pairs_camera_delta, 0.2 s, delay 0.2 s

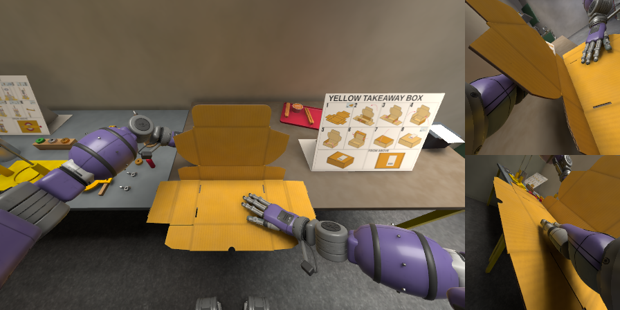R 113 241 557, -21 48 85, -74 -65 18, 30, tips 56 104 75, 27 143 97, 5 154 101, -17 145 98. L -128 6 610, 28 57 77, -93 36 7, 29, tips 55 -104 74, 27 -143 97, 4 -153 102, -17 -145 97. Base. Head -1 50. Camera 1320, 0 -65 -76

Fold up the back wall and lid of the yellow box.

R: position x=+5 y=+12 z=+8 rotation rx=-3.3 ry=+2.9 rz=-1.5 grip=-15 thumb thumb_x=+0 thumb_y=+0 thumb_z=+0 index index_x=-2 index_y=-9 index_z=+8 middle middle_x=+0 middle_y=-17 middle_z=+16 ring ring_x=-1 ring_y=-6 ring_z=+7 | L: position x=+17 y=+41 z=-38 rotation rx=-8.0 ry=+3.9 rz=+8.0 grip=+1 thumb thumb_x=+1 thumb_y=+0 thumb_z=-1 index index_x=+0 index_y=+0 index_z=+0 middle middle_x=+0 middle_y=+0 middle_z=+1 ring ring_x=+0 ring_y=+0 ring_z=+0 | base forward=+0 left=+0 turn_left=+0.0
